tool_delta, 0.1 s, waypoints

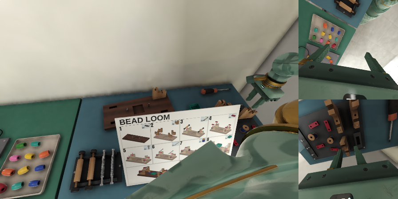R 486 487 385, 0 100 0, -9 0 100, 36. L -421 302 26, 3 100 -6, 37 -7 -93, 110. Base. Head -31 50. Camera 612, 0 77 64, 100 0 0

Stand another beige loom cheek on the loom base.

R483488512500500498500 L500500500 B500500500 E495495
